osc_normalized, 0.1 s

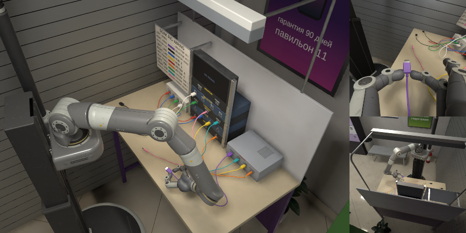R 453 -113 80, -34 86 -39, 90 42 14, 12, tips 0 -20 158, 30 97 176, 0 15 161, -30 99 175. Camera 146 -994 1338, 25 68 -69, 94 -35 0

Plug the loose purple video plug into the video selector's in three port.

[0.038, 0.018, 0.124, 0.028, 0.017, -0.028, 1.00, 0.000, 0.000, 0.000, 0.000, -0.011, 0.005, 0.000, 0.000, 0.000, 0.000, 0.000, 0.000]
